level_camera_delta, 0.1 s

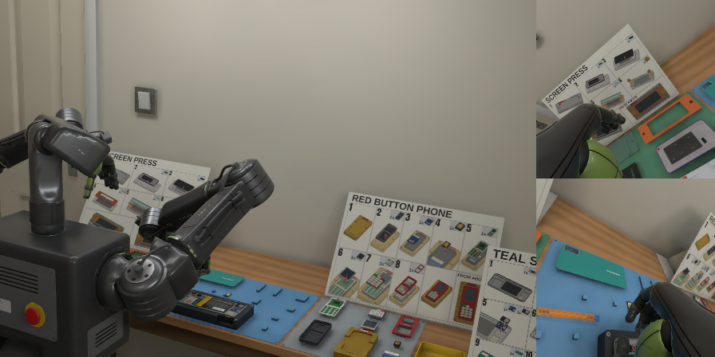R -157 673 1507, 9 99 7, 77 -11 63, 9, tips 17 30 107, 18 64 108, 6 43 74, -10 40 66, -21 39 60. L -432 480 1651, 0 100 0, -41 0 -91, 96, tips 15 12 123, 21 -106 124, 4 -106 125, -13 -107 122, -28 -104 102. Base. Camera 726, 1 25 97, 100 -6 0

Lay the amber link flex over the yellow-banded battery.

R499506512498490502501t499495499i500496499m500500499r500500499l500500499 L500500500500500500500 B500500500
